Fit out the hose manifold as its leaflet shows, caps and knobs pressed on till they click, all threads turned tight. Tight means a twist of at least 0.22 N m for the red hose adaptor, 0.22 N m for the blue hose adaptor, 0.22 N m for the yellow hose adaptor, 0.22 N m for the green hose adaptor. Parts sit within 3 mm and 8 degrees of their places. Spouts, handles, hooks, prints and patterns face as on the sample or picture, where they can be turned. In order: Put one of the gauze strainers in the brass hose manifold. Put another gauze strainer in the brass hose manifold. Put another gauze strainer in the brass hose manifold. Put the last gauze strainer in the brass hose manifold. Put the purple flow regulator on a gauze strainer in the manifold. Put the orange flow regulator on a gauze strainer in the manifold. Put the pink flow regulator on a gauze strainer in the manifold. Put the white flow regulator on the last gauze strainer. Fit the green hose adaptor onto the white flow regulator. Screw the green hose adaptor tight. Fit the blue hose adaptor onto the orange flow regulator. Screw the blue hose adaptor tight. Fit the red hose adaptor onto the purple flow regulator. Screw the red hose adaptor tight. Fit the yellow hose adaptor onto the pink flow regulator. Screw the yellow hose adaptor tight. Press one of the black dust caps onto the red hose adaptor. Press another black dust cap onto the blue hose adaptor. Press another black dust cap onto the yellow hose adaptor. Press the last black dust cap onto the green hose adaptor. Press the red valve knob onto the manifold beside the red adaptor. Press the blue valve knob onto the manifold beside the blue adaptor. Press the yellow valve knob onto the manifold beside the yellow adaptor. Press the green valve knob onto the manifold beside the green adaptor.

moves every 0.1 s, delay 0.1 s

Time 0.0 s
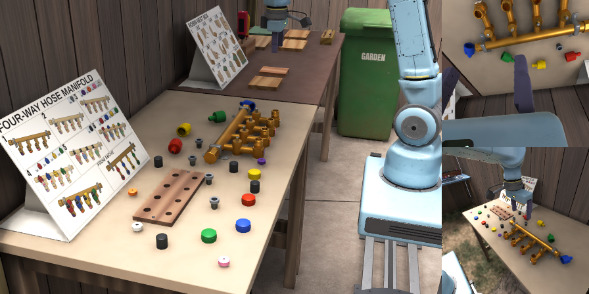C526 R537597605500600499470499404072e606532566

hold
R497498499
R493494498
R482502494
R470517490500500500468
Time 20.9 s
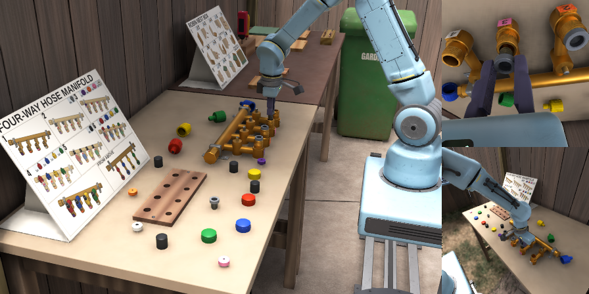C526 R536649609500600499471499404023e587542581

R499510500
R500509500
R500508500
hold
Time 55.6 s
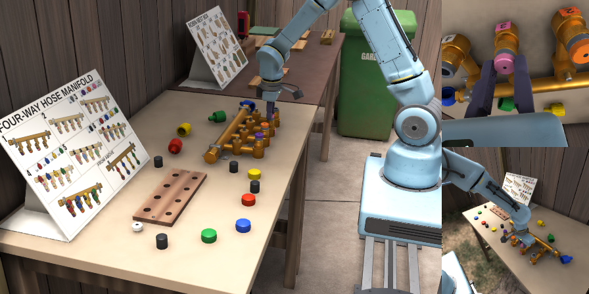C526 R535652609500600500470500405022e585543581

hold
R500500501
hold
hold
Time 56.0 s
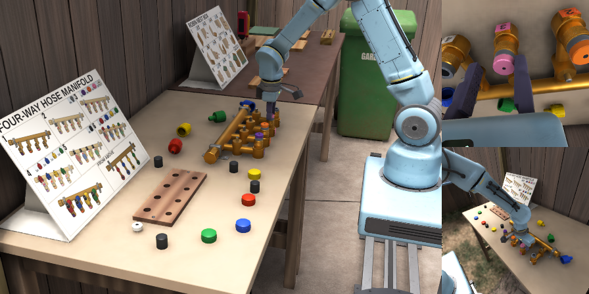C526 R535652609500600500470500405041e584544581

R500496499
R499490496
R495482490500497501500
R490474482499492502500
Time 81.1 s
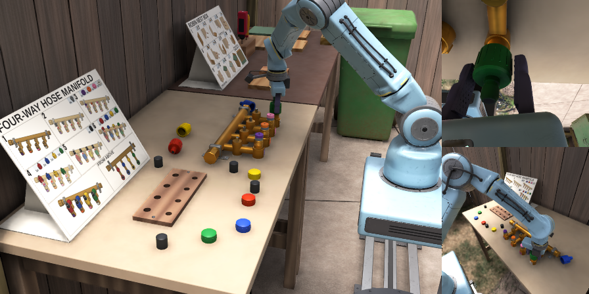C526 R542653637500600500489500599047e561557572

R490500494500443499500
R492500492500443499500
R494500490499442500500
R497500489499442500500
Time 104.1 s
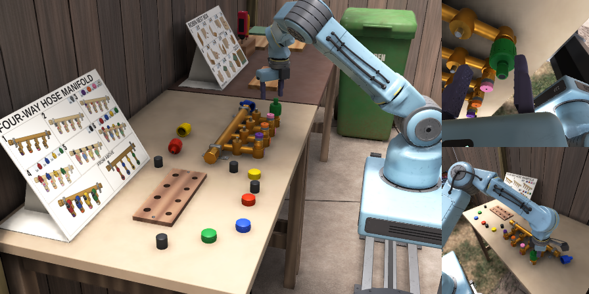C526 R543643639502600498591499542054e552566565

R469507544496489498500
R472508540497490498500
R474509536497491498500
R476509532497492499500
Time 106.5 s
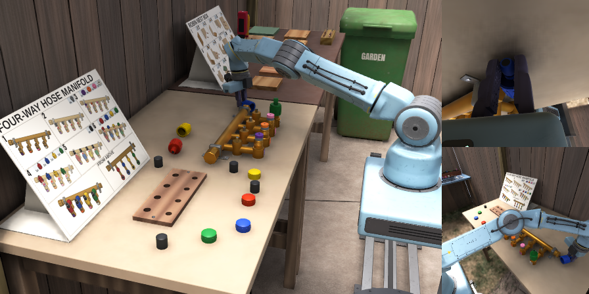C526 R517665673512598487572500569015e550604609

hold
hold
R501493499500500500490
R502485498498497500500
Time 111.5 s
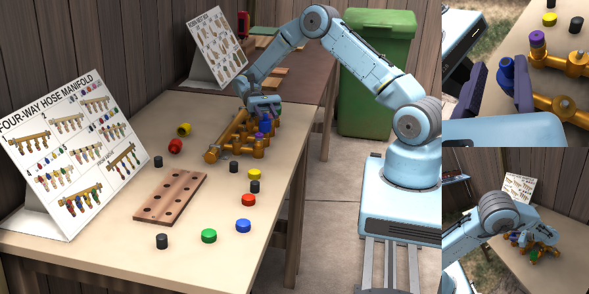C526 R528643591521518404402500479034e570578615

R487501496510497503500
R491503496527492508500
R497504495538485514500
R500506495541477519500
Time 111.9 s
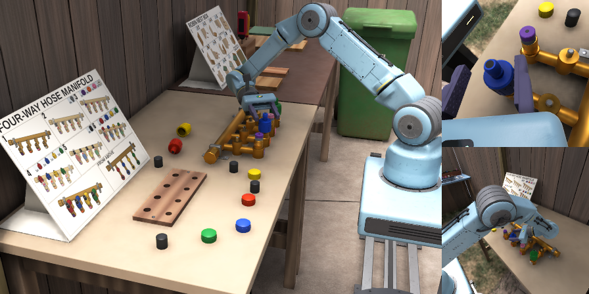C526 R525644590526536410404499472056e567573607

R503507496538470522500
R504506497532464524500
R505507497525460525500
R507507496519458526500
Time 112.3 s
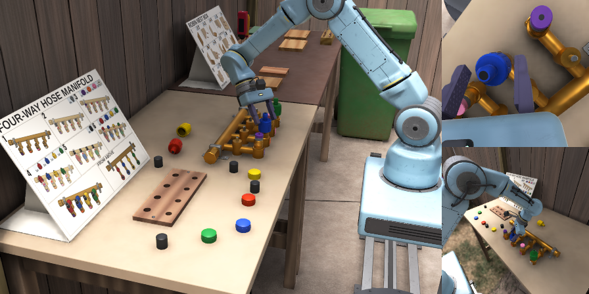C526 R526647587533584457426495433056e569555585

R509506497513457525500
R509506498510454524500
R509506500507451520500
R511504501504449513500
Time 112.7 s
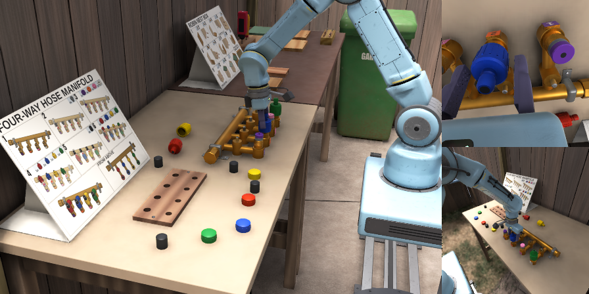C526 R529651586512599493485495401056e581544576

R511502503502448507500
R511501506501447503500
R510500508500446501500
R508500510500447500500
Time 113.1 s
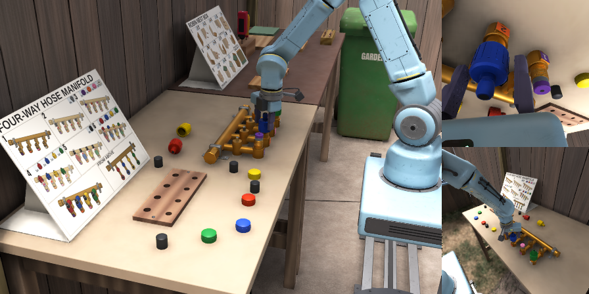C526 R534652588500600500561500421056e589541579

R506501511500446500500
R504500512500446500500
R501500513501447500500
R499500513501446500500
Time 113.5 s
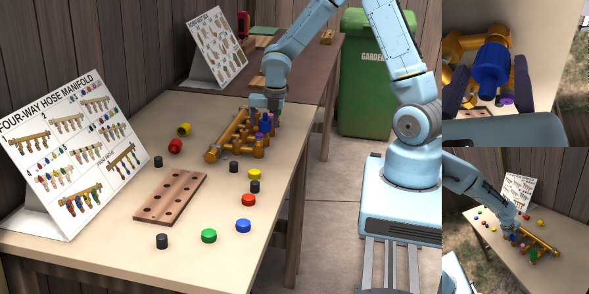C526 R537652592500600500599500490056e593542588

R496500512500446500500
R494500511500450500500
R493500508500457500500
R494500505500470500500
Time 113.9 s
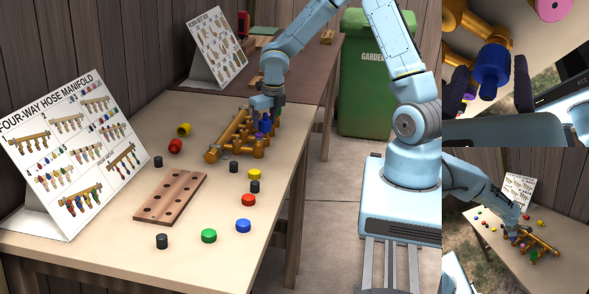C526 R536652597500600500582500557056e595546597

R497501503500482500500
hold
R500500500
hold
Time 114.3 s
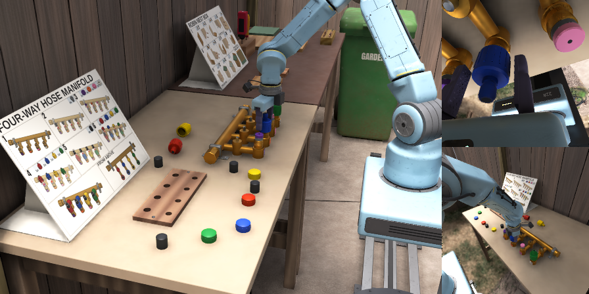C526 R534652599500600500553500585056e595548601

R500500500500500500500
hold
R500500499500500500491
R499502496
R498503494500500500475
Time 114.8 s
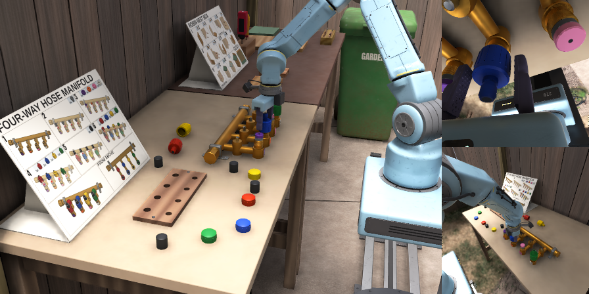C526 R534652599500600500553500585049e595548601

R498502496
R499500498
hold
hold
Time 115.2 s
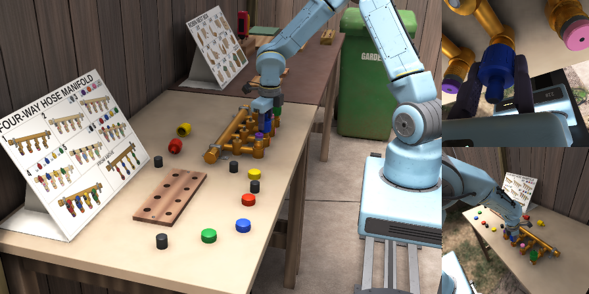C526 R533653597500600500553500585037e594548600

R501500499500511500500
R503500498500523500500
R504500496500535500500
R504500494500546500500
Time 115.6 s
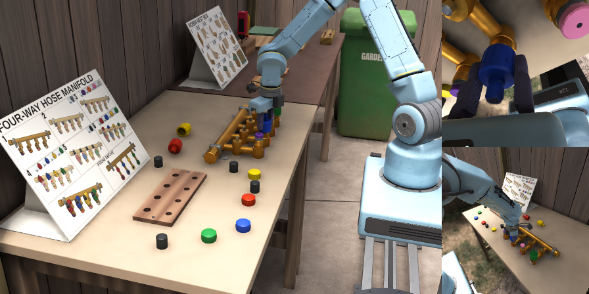C526 R534653596500600500571500570037e594547598

R503500492500552500500
R502500492499554500500
R500500491499555500500
R499500491499556500500
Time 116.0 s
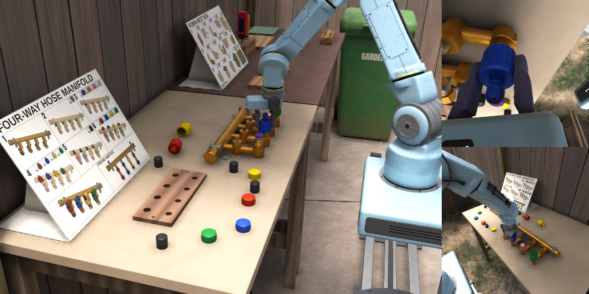C526 R535653593500600500600500499037e592544590

R497500492499556500500
R495500493499556500500
R494500494500556500500
R493500496500555500500
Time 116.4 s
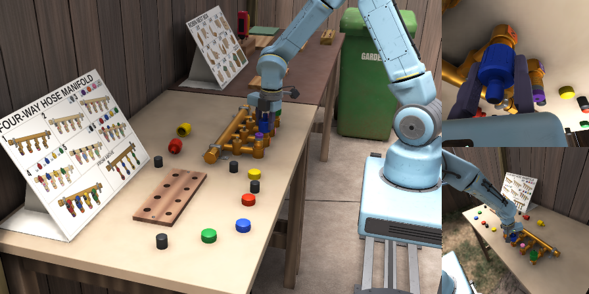C526 R534653590500600500566500424037e588542581

R492500497499557500500
R491500499499558500500e490501489
R491500501500559500500e490502490
R492500503500558501500e490502489
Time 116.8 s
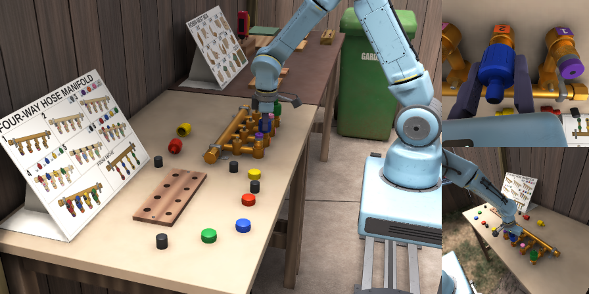C526 R530653589500600500485500401037e583542575

R493500505500558501500e490503488
R494500507499558501500e490503488
R496500508500558501500e490503488
R497500509500558501500e491503489
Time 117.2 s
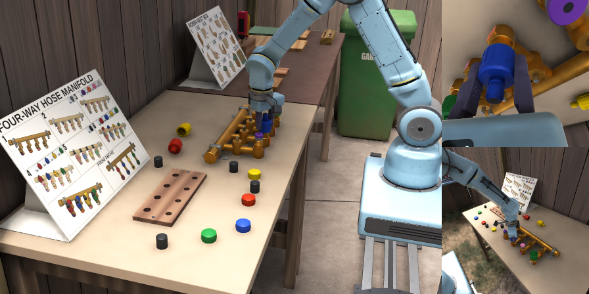C526 R527653590500600500420500440037e579543569

R499500510500558501500
R501500510500558501500
R504500510500559501500
R505500509500559501500
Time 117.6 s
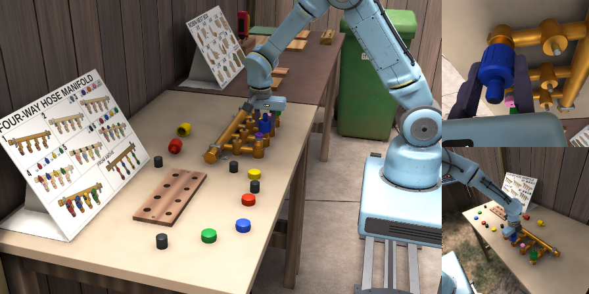C526 R526653595501600500406501534037e575545564

R507500508501558501500
R508500507501558501500
R509500505501558501500
R510500503502558501500
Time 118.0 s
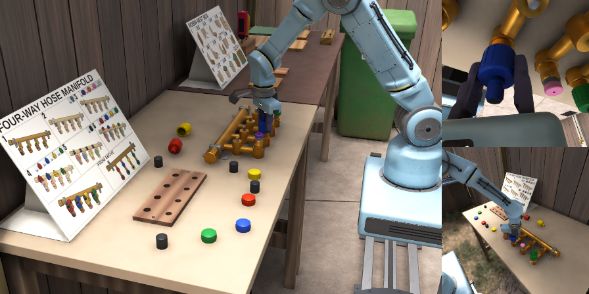C526 R528653597501600499457501590037e572546558

R510500501502555501500
R509500500502551500500
R508500500502542500500
R506499500502531500510e497503488
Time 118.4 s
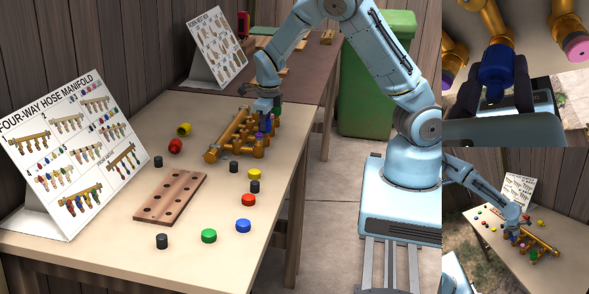C526 R532653597500600499545501589037e569548549

R504499500501518500500
R502500501501507499500
R501501499501501499500
hold
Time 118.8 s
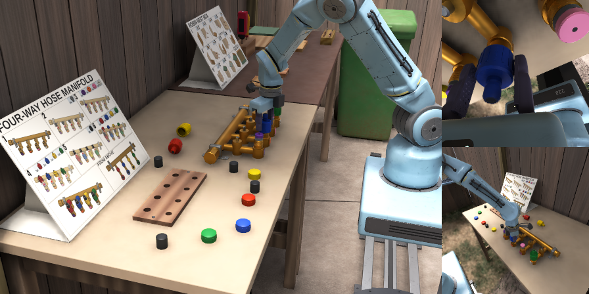C526 R533653597500600500565500576047e568549546

R500500502500493500500
R499500505500483500500
R497500506500470500500
R494500504500458499500
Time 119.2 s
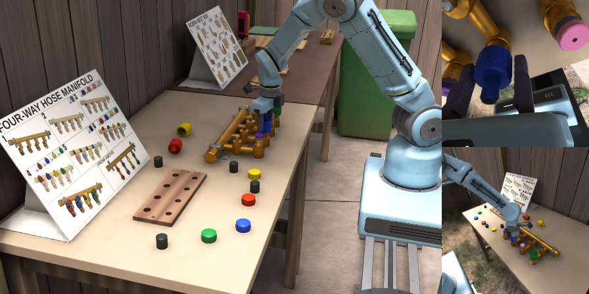C526 R533653598500600500555500583047e568548548

R490501502500449499500
R488500500500445499500
R489500498500443500500
R489500496499442500500
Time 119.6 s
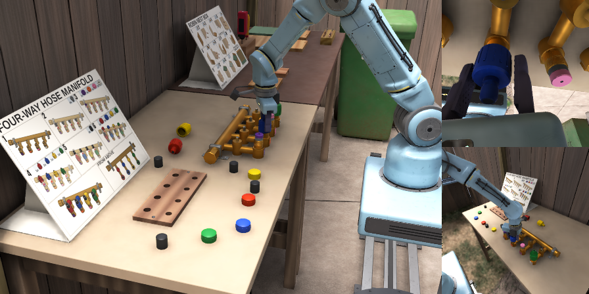C526 R529653599500600500475500597047e570547555

R491500494500442499500
R492500491500441499500
R494500489500441499500
R496500489500442500500
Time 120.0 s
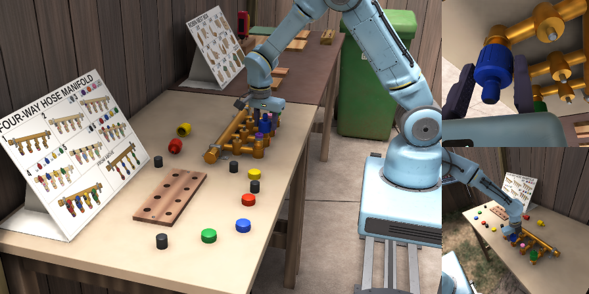C526 R526653595500600500409500542047e573546562

R499500488500442500500
R502500489500442500500
R504500490500442499500
R506500490500442499500
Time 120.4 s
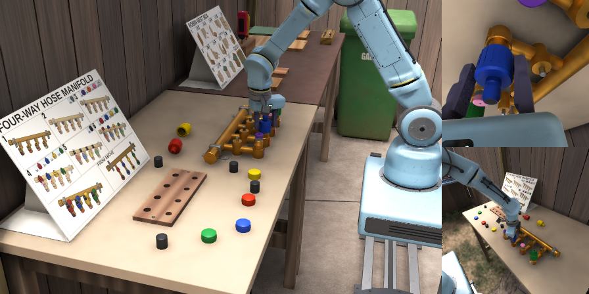C526 R526653591500600500410500456047e577544568

R508500491500442500500
R510500494500442500500
R511500497500442500500
R511500499500442500500
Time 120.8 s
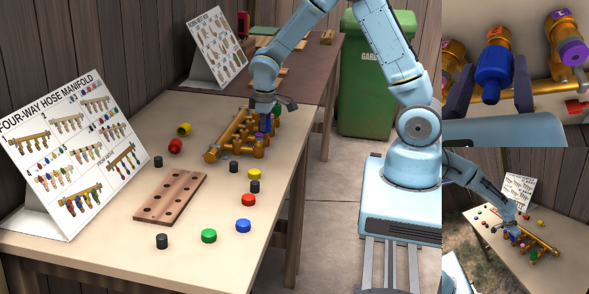C526 R529653588500600500477500403047e582543573

R511500501500442500500
R510500503500444500500
R509500506500445500500
R508500508500445500500
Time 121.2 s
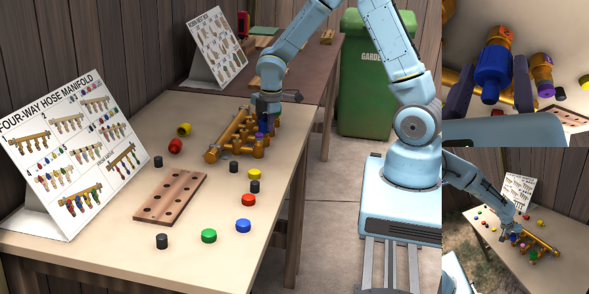C526 R533653588500600500551500414047e587542580

R506500509500445500500
R504500509500445500500
R502500510500445501500
R500500511500446501500
